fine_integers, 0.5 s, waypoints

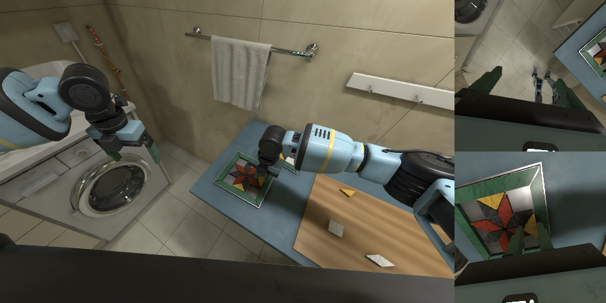R 504 -110 829, 1 0 -100, -47 -88 0, 27. L 432 286 1011, 0 0 -100, 0 -100 0, 110. Base. Camera 171 5 1354, 66 4 -75, 7 -100 0
50402,-11021,82909,30482,-7535,141,2727,43202,28641,101072,31413,1,7,11000,0,0,0

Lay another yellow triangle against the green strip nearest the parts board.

50452,-11000,81212,30456,-7528,10,2238,43204,28642,101059,31414,3,3,11000,-17,-10,-1
